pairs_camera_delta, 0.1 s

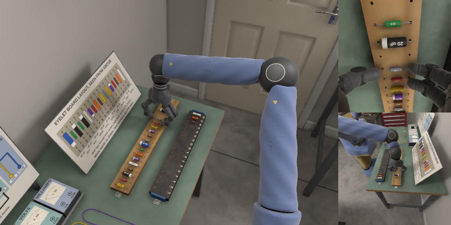R -51 36 1402, -7 80 60, 87 35 -36, 49, tips 0 -36 159, 15 35 160, -15 34 160. Base. Camera 1945, 0 -67 -75

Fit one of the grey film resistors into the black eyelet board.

position x=+1 y=+1 z=+0 grip=-1 thumb thumb_x=+0 thumb_y=+0 thumb_z=+0 index index_x=+0 index_y=-1 index_z=+0 middle middle_x=+0 middle_y=+0 middle_z=+0 | base forward=+0 left=+0 turn_left=+0.0
